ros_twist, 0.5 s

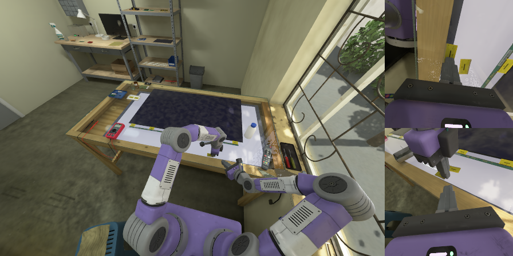R 444 -93 45, 65 58 -50, 67 -75 0, 0. L 507 -25 13, 1 0 -100, 100 4 1, 0. Camera 45 18 809, 63 15 -76, 23 -97 0

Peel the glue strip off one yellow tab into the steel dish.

right_twist: {linear: {x: -0.001, y: 0.000, z: 0.000}, angular: {x: 0.00, y: 0.00, z: 0.00}}
right_gripper: {position: 0.000}
left_twist: {linear: {x: -0.015, y: 0.024, z: 0.000}, angular: {x: 0.00, y: 0.00, z: 1.56}}
left_gripper: {position: 0.000}
